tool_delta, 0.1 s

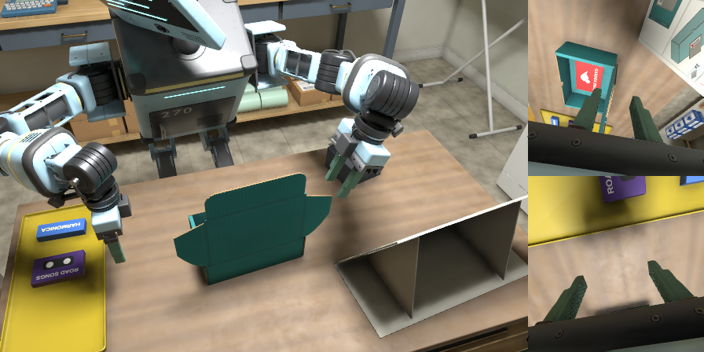R -309 710 555, 0 100 0, -31 0 95, 87. L 152 583 600, -34 93 -10, 35 2 -94, 41. Base. Camera 815, 0 68 73, 100 -1 0

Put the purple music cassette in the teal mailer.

R563514510500500502500 L500500501500500500500 B500500500
